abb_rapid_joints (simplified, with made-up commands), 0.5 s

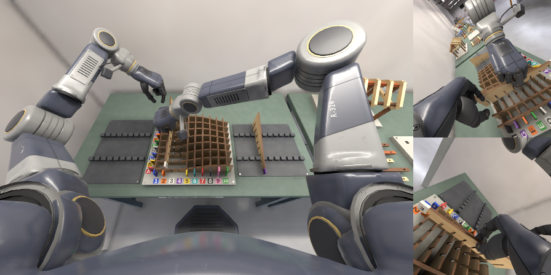R joints -1 105 -119 84 105 -23 -14, 451 165 185, 24 4 -97, 0 100 5, 1, tips 15 39 124, 24 54 125, 8 54 125, -11 43 56, -22 42 51. L joints 38 82 -69 55 107 -94 -70, 558 211 250, -5 0 -100, 0 100 0, 9, tips 15 -30 124, 15 -64 125, 6 -44 74, -10 -40 66, -22 -39 59. Torso joints 672. Base. Head 0 57. Camera 104 3 664, 54 0 -84, 0 -100 0
T_ROB_R: MoveAbsJ [-0.8,104.7,-118.6,83.7,104.6,-22.7,-14.3], v10, fine, tool0;
T_ROB_R: g_MoveTo 0.5;
T_ROB_R: Set_thumb [14.7,38.5,124.3];
T_ROB_R: Set_index [23.9,54.0,125.3];
T_ROB_R: Set_middle [7.8,54.2,125.1];
T_ROB_R: Set_ring [-10.5,42.7,56.0];
T_ROB_R: Set_little [-21.9,41.7,50.8];
T_ROB_L: MoveAbsJ [38.4,81.9,-68.8,55.4,107.5,-94.2,-70.3], v10, fine, tool0;
T_ROB_L: g_MoveTo 9.5;
T_ROB_L: Set_thumb [14.8,-29.6,124.0];
T_ROB_L: Set_index [15.3,-64.1,125.4];
T_ROB_L: Set_middle [6.2,-43.9,74.4];
T_ROB_L: Set_ring [-9.9,-40.3,65.9];
T_ROB_L: Set_little [-21.7,-39.0,59.4];
Set_torso [672.1];
Set_base [0.0,0.0,0.0];
Set_head [0.1,57.3];

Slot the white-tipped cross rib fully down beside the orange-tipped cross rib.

T_ROB_R: MoveAbsJ [-0.9,103.5,-118.4,82.8,105.0,-23.5,-15.3], v20, fine, tool0;
T_ROB_R: g_MoveTo 0.0;
T_ROB_R: Set_thumb [15.7,58.6,116.3];
T_ROB_R: Set_index [21.9,44.4,121.4];
T_ROB_R: Set_middle [5.7,43.2,118.9];
T_ROB_R: Set_ring [-10.8,43.0,56.0];
T_ROB_R: Set_little [-21.2,40.8,51.5];
T_ROB_L: MoveAbsJ [35.3,78.5,-70.4,58.7,105.2,-88.6,-66.1], v150, fine, tool0;
T_ROB_L: g_MoveTo 5.0;
T_ROB_L: Set_thumb [15.3,-32.6,123.5];
T_ROB_L: Set_index [15.8,-61.1,124.9];
T_ROB_L: Set_middle [6.1,-43.8,74.3];
T_ROB_L: Set_ring [-9.9,-40.4,66.1];
T_ROB_L: Set_little [-20.7,-39.1,58.6];
Set_base [0.2,-0.2,0.0];
